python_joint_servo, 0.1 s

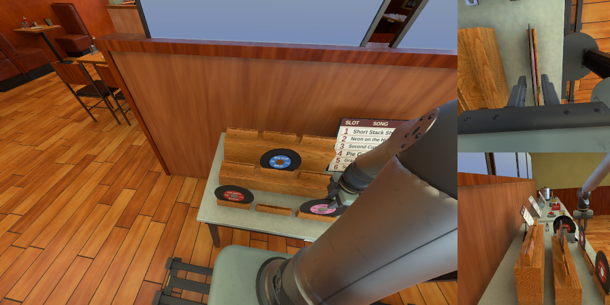R joints 7 7 -28 135 5 40 53, 319 -184 165, 0 0 -100, -100 1 0, 24. Torso joints 458. Base. Camera 11 162 728, 66 10 -74, 15 -99 0
arm.servo_j([0.114, 0.116, -0.490, 2.350, 0.081, 0.691, 0.920])
arm.gripper.move(0.024)
torso.move(0.458)
base.move(0.000, 0.000, 0.000)

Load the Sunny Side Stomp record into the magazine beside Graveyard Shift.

arm.gripper.move(0.000)
